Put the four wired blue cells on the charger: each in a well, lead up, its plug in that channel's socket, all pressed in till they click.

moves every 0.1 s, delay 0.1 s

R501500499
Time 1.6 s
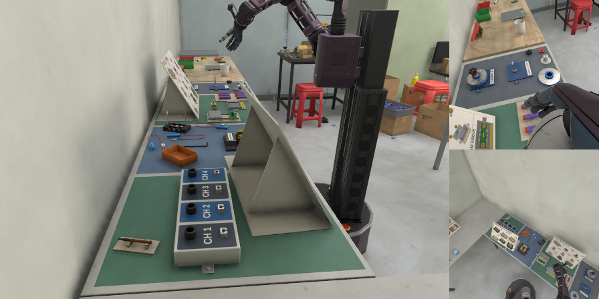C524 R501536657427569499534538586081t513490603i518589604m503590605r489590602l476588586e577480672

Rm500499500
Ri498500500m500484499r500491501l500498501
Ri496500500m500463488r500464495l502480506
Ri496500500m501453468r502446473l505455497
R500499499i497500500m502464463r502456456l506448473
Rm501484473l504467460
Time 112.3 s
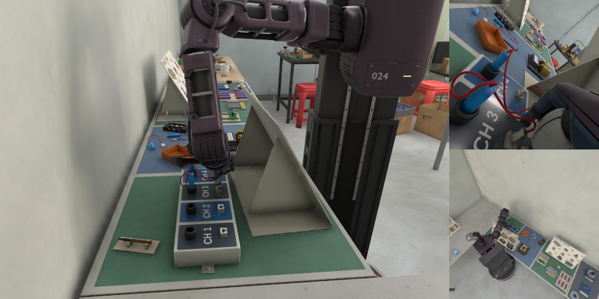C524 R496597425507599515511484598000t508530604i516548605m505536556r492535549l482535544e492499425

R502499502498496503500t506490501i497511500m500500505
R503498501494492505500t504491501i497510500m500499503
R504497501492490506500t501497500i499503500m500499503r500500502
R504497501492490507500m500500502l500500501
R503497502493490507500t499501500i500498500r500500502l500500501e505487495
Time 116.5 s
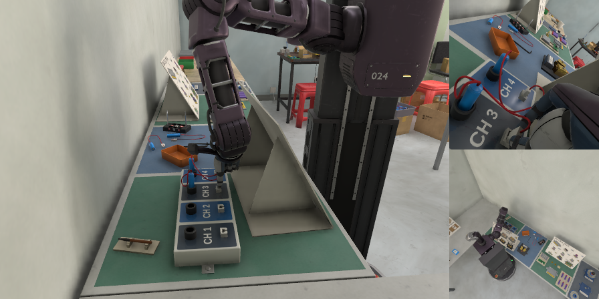C524 R497595425491599504502496600001t513530604i513549605m506538553r492535548l482535543e494492423

R497502501495490499500
R497502500499494500500r500501499
R499502499501500500500
R502502499501504500500
R503502499500504500500t501517493i504480491r500501500
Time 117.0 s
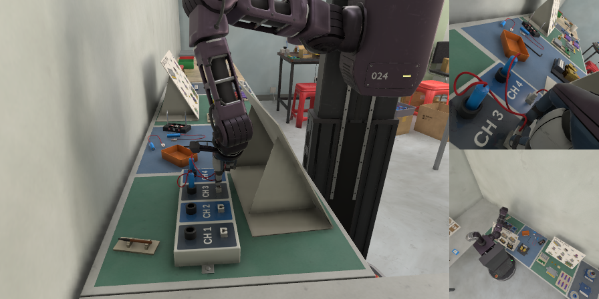C524 R496595425491600500494499600000t513531603i513550605m506538553r491536547l482535543e493492424

hold
R502502500
hold
hold
hold
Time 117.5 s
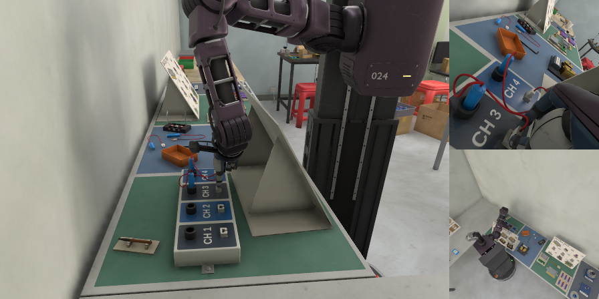C524 R497595425491600500496500600001t513530603i513549605m506538553r491536547l482535543e493492424

R502502498507496501500e508506482
R503503496513492501500
R505503495514490502500e520511463
R504503497508493501500e512507479
R502503500501500500500
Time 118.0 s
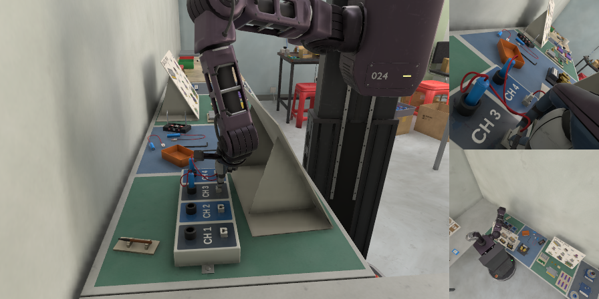C524 R497595424488598514486485598000t514531603i513550605m506538553r491536547l482535543e499494413

R501503501495506499500
R499503502492510498500
R497503501492511499500
R495503500497510500500
R496503499501507500500
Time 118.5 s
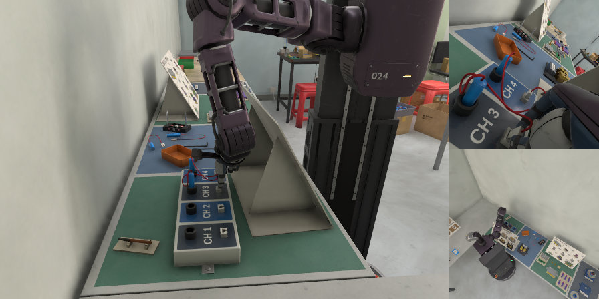C524 R497596425491599507499493600000t513530603i513549605m506538553r491536547l482535543e495493420

R500503499502500500500
R503502499501494500500
R503502500500494500500
R502502500500497500500
hold
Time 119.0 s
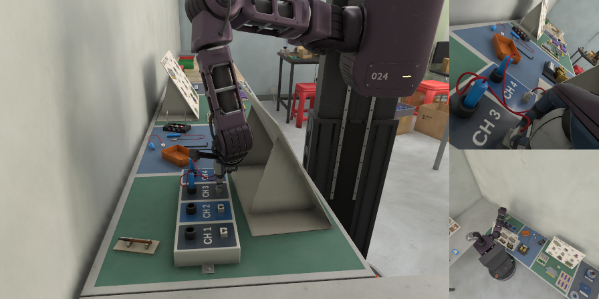C524 R497596425490599509495491599000t513530603i513549605m506538553r491536547l482535543e496494419

hold
R500503500t504526487i506472485
R500503500499501500500t504531484i507468481
R500504500t504531483i507468480
R500505500499501500500
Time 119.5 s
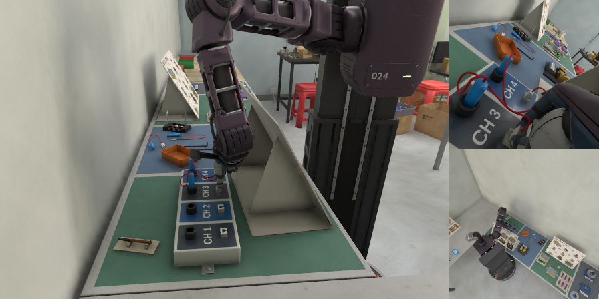C524 R497596425490599508496491600000t512531603i513549605m506538553r491536547l482535543e495494419

R500506499i507467480
R500506499
R500506500
R500506500
R500504499
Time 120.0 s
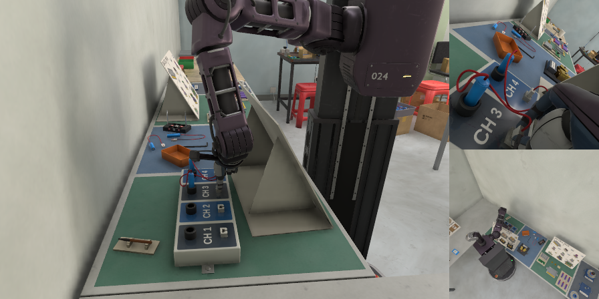C524 R497597425490599508496491600000t512532603i514550605m506538553r491536547l482535543e495495419

R499504499
hold
R501504499
hold
hold
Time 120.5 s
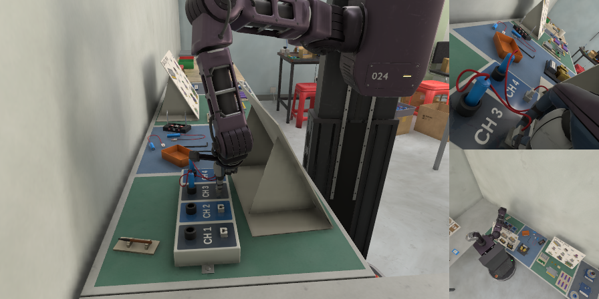C524 R497597425490599508496491600000t511532603i514550605m506538553r491536547l482535543e495495419

hold
R501501500t503516493i503481492
R501500500t499500500i500499500
R501499500500500501500t500498500i500502500
R501498500t500496500i499504500
R501493500t500492500i499507499m500500502r500500501l500500501
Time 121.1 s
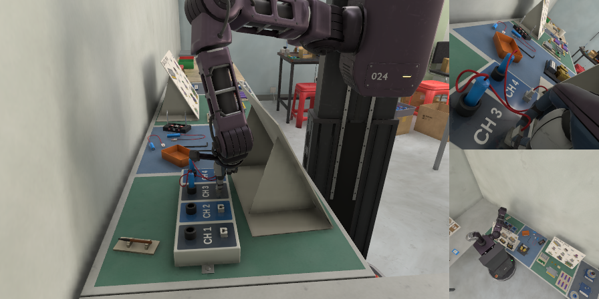C524 R497597425490599508496491600003t511530603i514552606m506538553r491536547l482535543e495494419

R501487500t501491501i499507499m500499506r500497503l501498502e501489503
R502479500i499504500m500498506r500499504l500498504
R502474499m500499506r500498504l500499503
R503474499i500499500m500500504r500500505l500500502
R502478500i500499500m500500502l500501503
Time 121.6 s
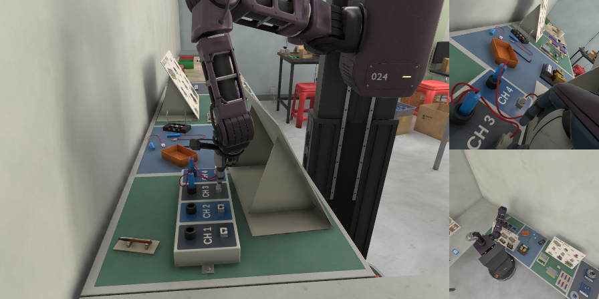C524 R497588424490599508496492600014t512521604i513559605m506536560r492534551l482533546e496486423

R502487500m500500502
Rr500500502l500500501
Rl500500501
hold
hold
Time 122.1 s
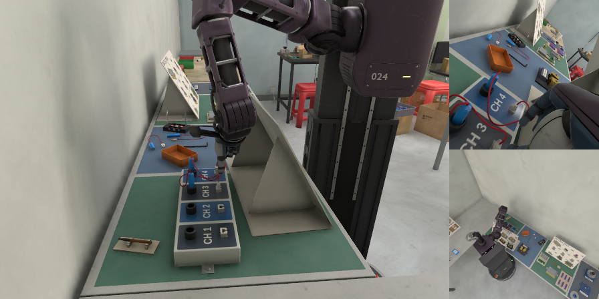C524 R497583424490599508496491600014t512520604i513559605m506536562r492534555l481534549e496484424

R501487497498502500500
R502475493495505500500l501499501e501479516
R503471485488512501500e500475525
R503476478482519502500e498480528
R503483473479523502500e496487529
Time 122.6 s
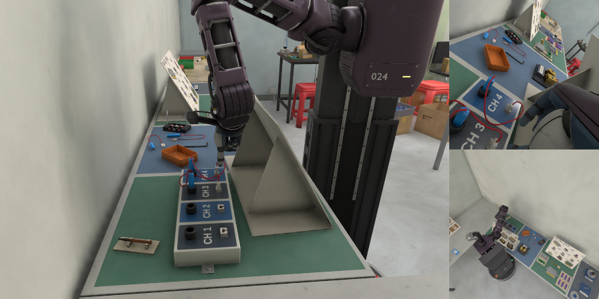C524 R498575419489599498507502600014t512520604i513559605m506536562r492534556l482533550e496475433

R501488471478525502500e496491526
R500491471477525502500e496494524
R498491470477525503500e497495522
R496490471477525503500e498495520
R493490472478525502500e500495517
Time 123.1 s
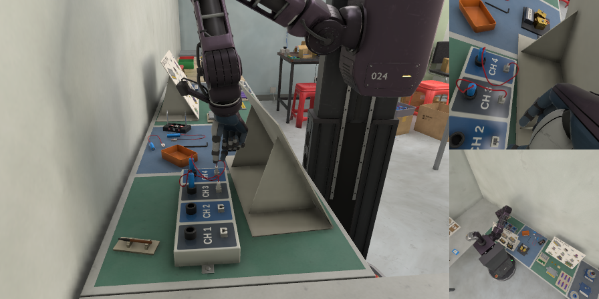C524 R497568403476591465549542576014t512520604i513558605m506536562r492534556l482533550e494472444

R490490474478525502500
R487490476478525502500
R485489478477525501500
R482490480477525500500e502493510
R479491483478525499500e503493506
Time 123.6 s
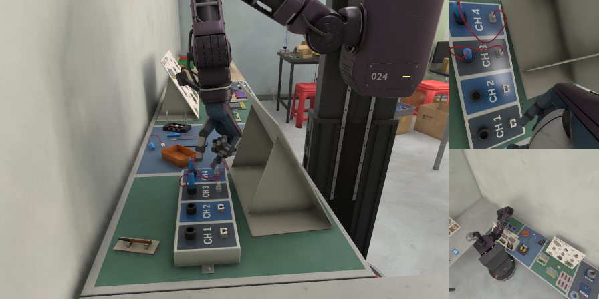C524 R490564391457575449570563533014t512520604i513558605m506536562r492534556l482533550e495469451

R476492486478526499500e504493503
R473495491479526497500e502497504
R470497495479525496500
R466501501479525494500
R465506506479525492500
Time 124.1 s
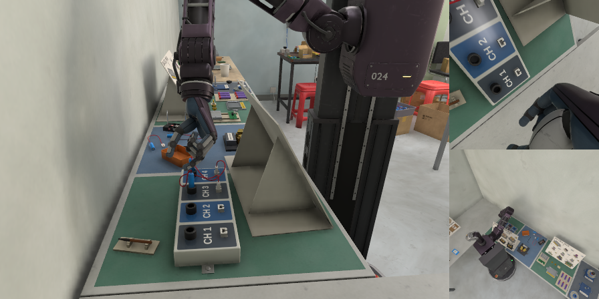C524 R475560386437559449576561477014t512520604i513558605m506536562r492534556l482533550e495468453

R464512512480524490500
R466517516481522489500
R473521517485518489500
R480522516489514490500
R483523515491512490500e495534523
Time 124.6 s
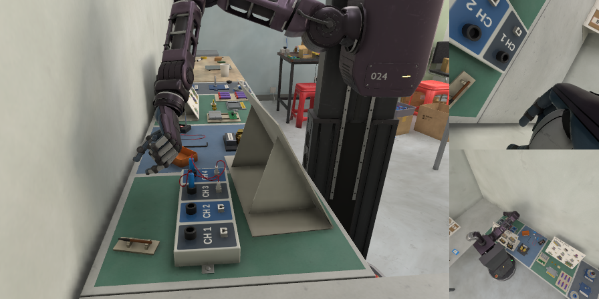C524 R459568393430556456568533434014t512520604i513558605m506536562r492534556l482533550e488488472

R486524514492511490500e496524508
R489523513494509491500
R492519511496507493500
R495511507498504496500
hold
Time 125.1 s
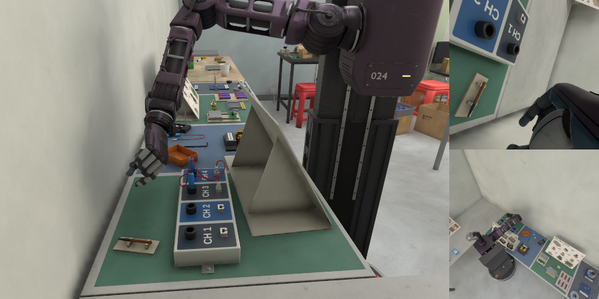C524 R452579399432562460560515422014t512520604i513558605m506536562r492534556l482533550e486496472

hold
R502499499500500500500
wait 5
R502499499
hold
hold
R501500499
hold
hold
B498500497
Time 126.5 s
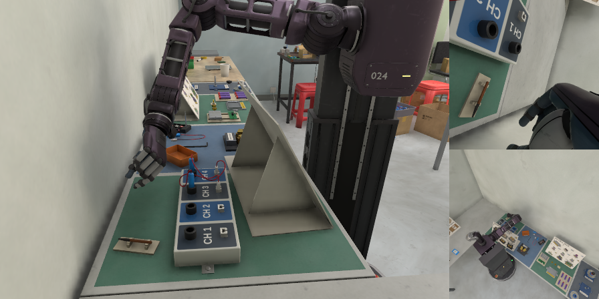C524 R452579399433562460560515421014t512520604i513558605m506536562r492534556l482533550e486496472

B491501487
B481502472
B471504457
B464505446
B458506437
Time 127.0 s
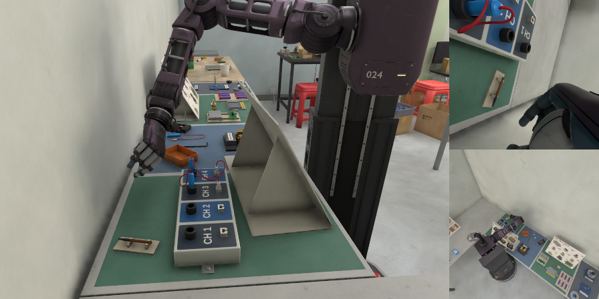C524 R447579422429563467552515416014t512520604i513558605m506536562r492534556l482533550e490495496

B452508429
B450509425
B450508424
B452507427
B455507433
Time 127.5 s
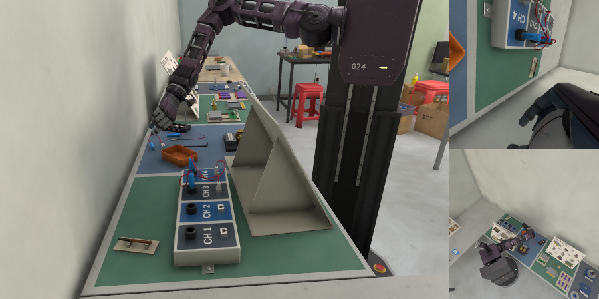C524 R448579490423562486529515405014t512520604i513558605m506536562r492534556l482533550e508496551

B461506442
B469505452
B478503466
B487502480
hold
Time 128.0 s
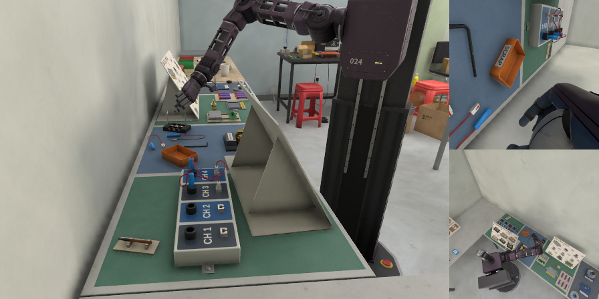C524 R458579534422562500511514402014t512520604i513558605m506536562r492534556l482533550e525496579

hold
hold
hold
hold
R501513508496503497500
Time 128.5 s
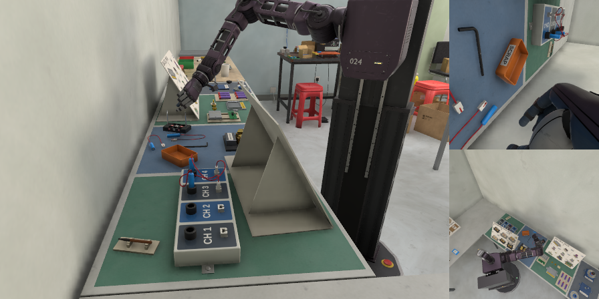C524 R458579534422562501511515402014t512520604i513558605m506536562r492534556l482533550e525496579

R500528515492507494500
R497540519490508492500
R493542518491508493500
R491537511494505495500
R490528503
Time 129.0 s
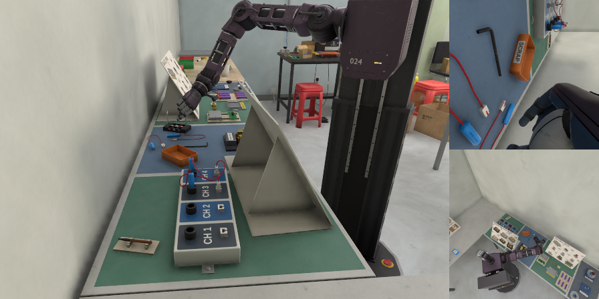C524 R456595542429570500501501400014t512520604i513558605m506536562r492534556l482533550e519507573

R493516499
hold
hold
hold
hold
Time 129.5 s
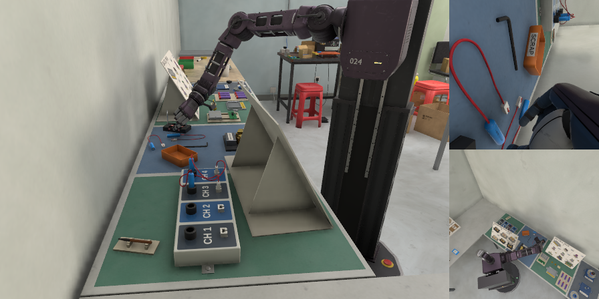C524 R454601542429571500500500400014t512520604i513558605m506536562r492534556l482533550e518512571

hold
R500499500
hold
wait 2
R500510499
R500520498500501500500
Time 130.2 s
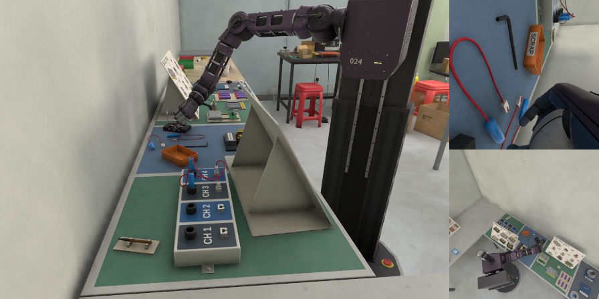C524 R454602542429571500500500400014t512520604i513558605m506536562r492534556l482533550e518513571

R500525498
R500521499
R501513499
hold
hold
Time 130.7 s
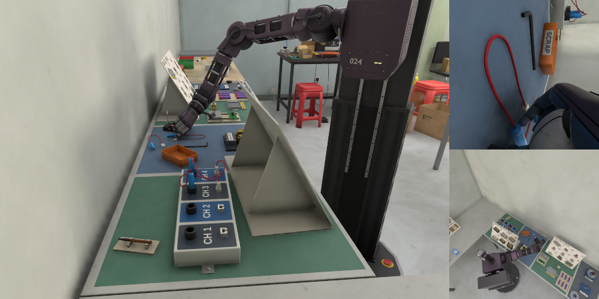C524 R453610542429571500500500400014t512520604i512558605m506536562r492534556l482533550e516520567

hold
R501500500t501504500i500495500
hold
Ri501494500
Rt501504501i501494500
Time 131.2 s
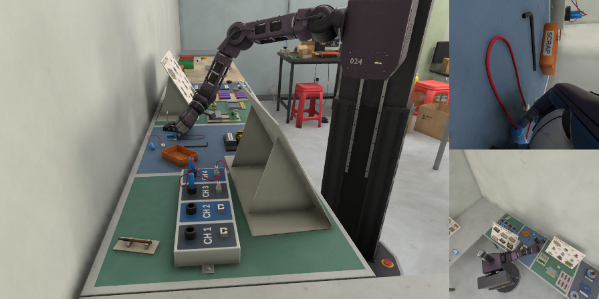C524 R453610542429571500500500400010t512523604i512555606m506536562r492534556l482533550e516520567

Ri501493500
Rt500504500i501493499
Rt500506499i501492499
Rt501503499i501496499
Rt501509498i502490497m500501499r500500499l500500499
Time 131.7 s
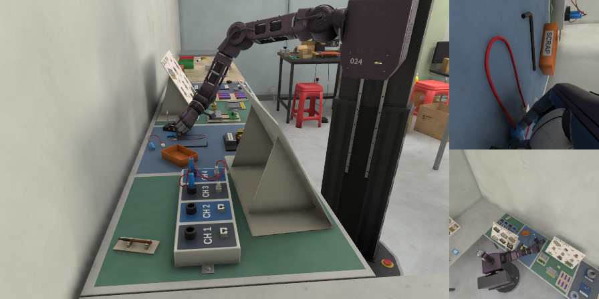C524 R453610542429571500500499400005t512526605i513551606m506536562r492534556l482533550e516520567

Rt502515495i503484494m500500498r500500497l500500498
R501498500t502519493i504479491m500500497
R501486500l501500498
R500469500t501515495i503482493m500500497r500500498l501501498
R501451499499500500500t500509497i502488496r500500498
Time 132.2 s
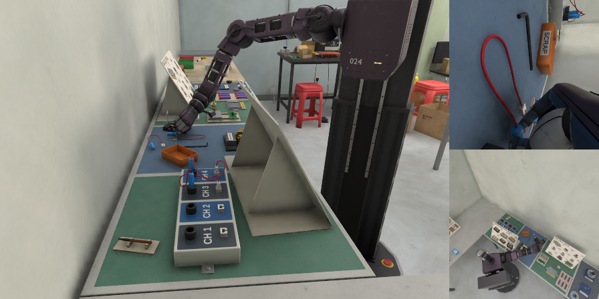C524 R453605542430571500499500400002t513528604i513550606m506536559r492534553l483533547e517515570

R502438499497501499500t500508498i502490497m500500497r500500498l500500498
R503431500495502498500t500510497i502488496r500500498l500500498
R503429500492503496500t500513496i502487495m500500497r500500498
R504431500487505493500t501515495i502485494r500500498l500500498
R505434501483507490500t501517494i503484493m500500498r500501498
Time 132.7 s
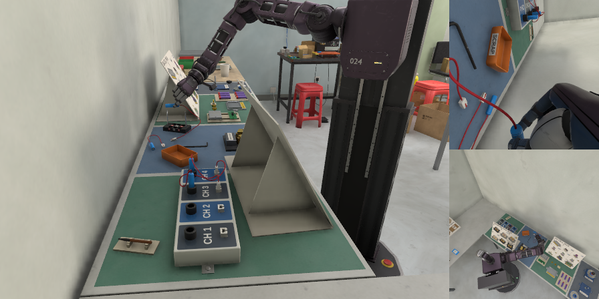C524 R455573543433574496494489401003t512527605i513549606m506537555r492534550l482534545e526491578

R506441501479510486500t501518494i503482493m500501498l500501499
R506450501478513482500t502519493r500501499l500501499
R506462501478515479500r500501499
R506472501481517477500i504481492l500501499
R506482501484519476500
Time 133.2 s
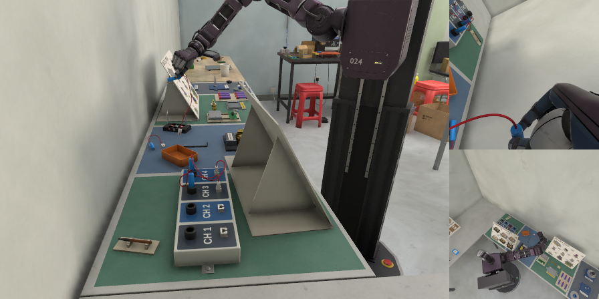C524 R458550543456588480464463414003t513528604i513549606m506538553r492535548l482535543e531474575

R507488500488520475500
R507494500491522475500r499501499
R507498499494523475500
R505501499497521479500
R504502499499517484500
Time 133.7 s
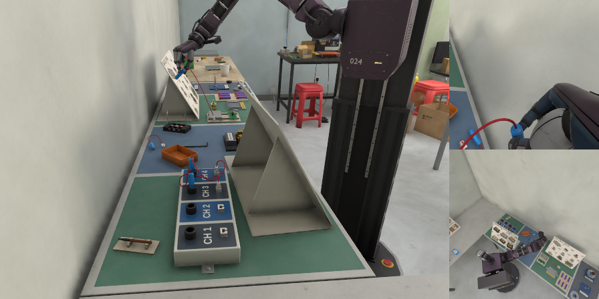C524 R462548544487597478423476440003t513528604i513549606m506538553r491536547l482535543e531464566

R503501499500510491500t501516494i503484493
Rt500510497i502489496
Rt500509498i501491497
hold
hold
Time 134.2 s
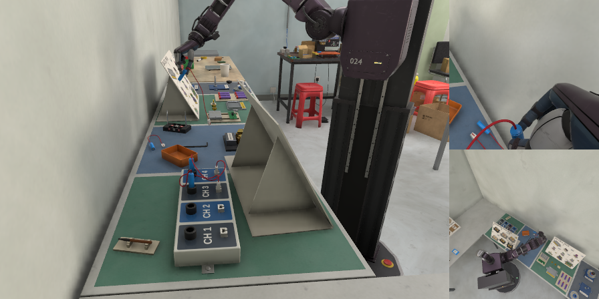C524 R463548544492597478417482448004t512527605i513549606m506538553r491536547l482535543e530462563

Rt501510497r500500501l500500501
R501500499 B501500503
B505498512
B511496526
B517493540
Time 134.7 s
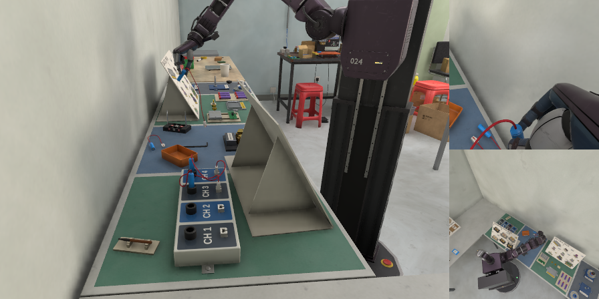C524 R461548537493597478419481445004t512527605i513549606m506538553r491536548l481535543e527463558

B522492552
B527490563
B530489570
B532489575
B533489576
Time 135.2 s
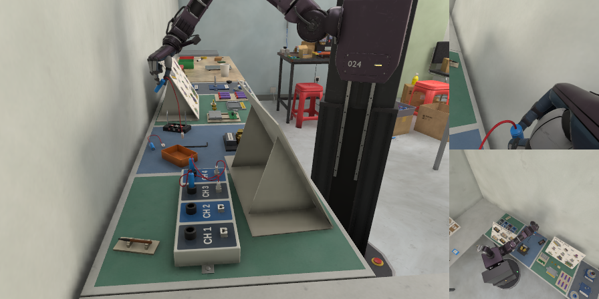C524 R448549489498597477434482427004t513527605i513549606m506538553r491536548l481535543e508463525

B532489575
B529490569
B526491561
B521492550
B516494539
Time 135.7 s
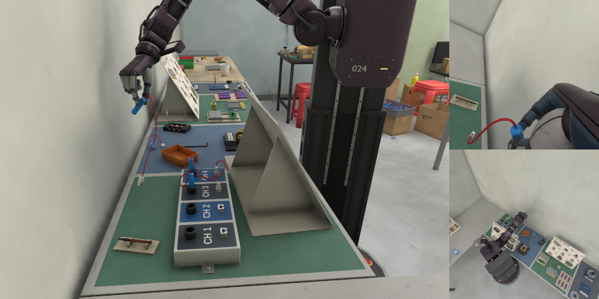C524 R449549438504597478453482414004t513527605i513549606m506538553r491536548l481535543e498462487

B510496524
hold
hold
hold
hold
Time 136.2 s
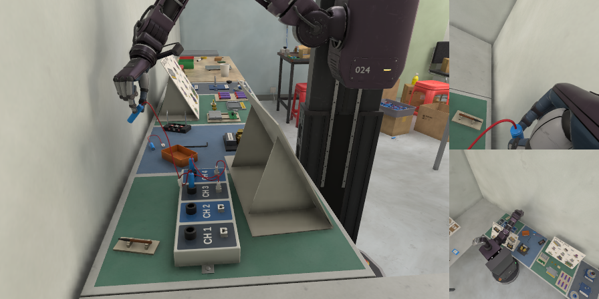C524 R450548429505597478457482412004t513527605i513549606m506538553r491536548l481535543e497462481

hold
hold
hold
R503501501503505497500
R504503501505511494500
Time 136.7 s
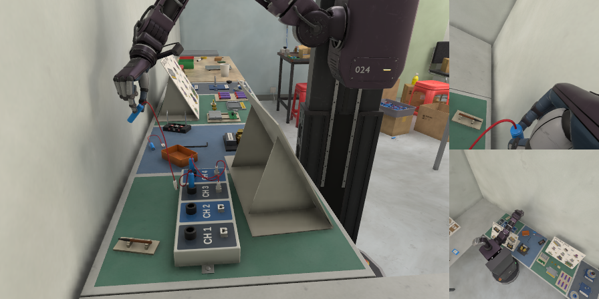C524 R450549430506598479455483412004t513527605i513549606m506538553r491536548l481535543e497462480

R505505501507514493500
R505506501508515493500
R506507502507513494500
R506508502505510496500
R505505502503505498500
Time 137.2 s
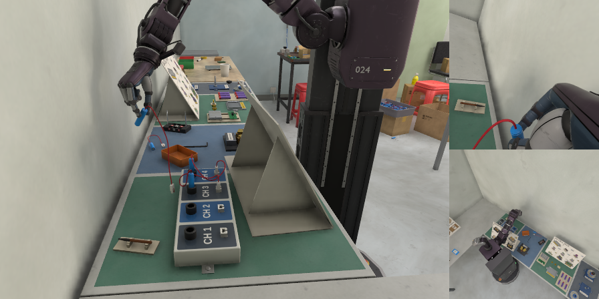C524 R452552431513598488435499424004t513527605i513549606m506538553r491536548l481535543e500459473

hold
hold
hold
R501500499500500500500
hold
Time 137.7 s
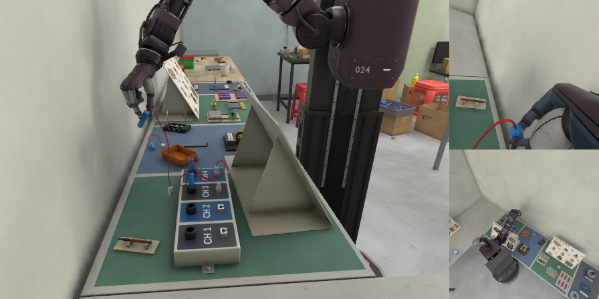C524 R453553431513598489434500425004t513527605i513549606m506538553r491536548l481535543e500459472

hold
R501499500
hold
hold
hold
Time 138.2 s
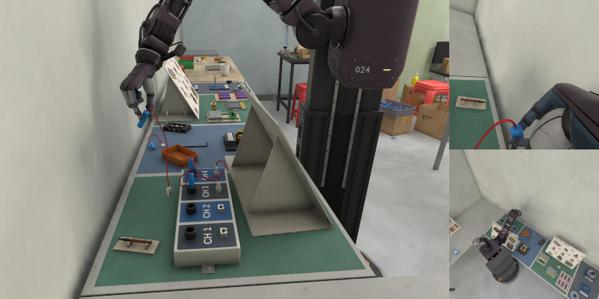C524 R453553431513598489434500425004t513527605i513549606m506538553r491536548l481535543e500459472

hold
hold
hold
hold
hold
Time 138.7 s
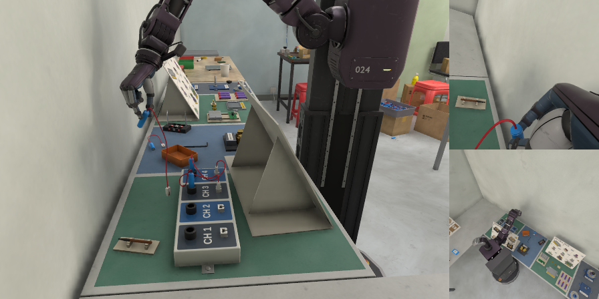C524 R453553431513598489434500425004t513527605i513549606m506538553r491536548l481535543e500459472

hold
hold
R500500501500501500500
R493501507500504500500
R485503514500507500500
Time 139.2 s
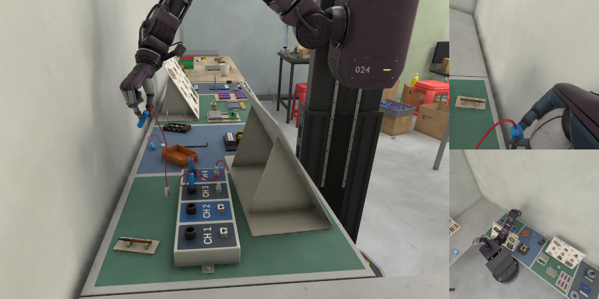C524 R452553432513598488432500426004t513527605i513549606m506538553r491536548l481535543e500459472

R478506519500512500500
R476510521500515500500
R484516512499514500500
R498520500499509499500t500509497
R514522487497504497500t500511496i502489496r500500499e488518515
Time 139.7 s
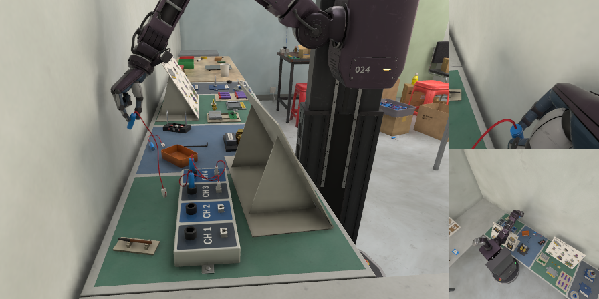C524 R443559438512598485419500441004t513527605i513549606m506538553r491536548l481535543e495465477

R524522478494499494500t500509497i501490497e489519513
R532523470490495490500i502491497
R536523465486492486500
R538522463483491483500
R538522463482491482500t501511497i501489496
